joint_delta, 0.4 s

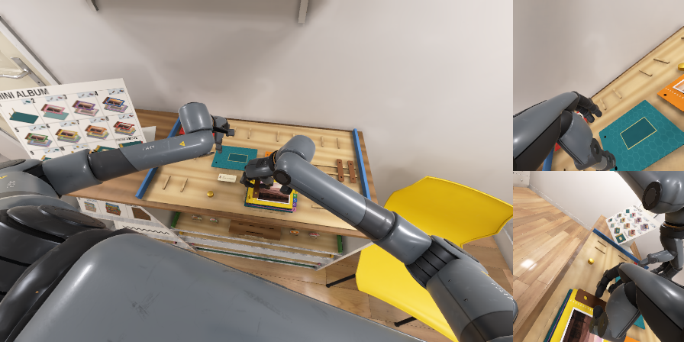R joints 39 23 -61 107 55 -65 -15, 419 125 80, 0 -1 -100, 0 100 -1, 6, tips 17 29 108, 25 59 109, 6 45 63, -14 42 57. L joints 13 69 -36 121 27 -64 68, 541 298 115, 0 0 -100, -98 -20 0, 67, tips 17 -5 124, 27 -88 125, 6 -89 125, -16 -89 121. Torso joints 763. Base. Head 19 56. Camera 117 23 645, 53 18 -83, 32 -95 0

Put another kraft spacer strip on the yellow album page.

R504463479461476520507494t501507497i499492496m500500500r500499501 L499500500501499500501501t500500500i501500500m500501500r500500500 E501500
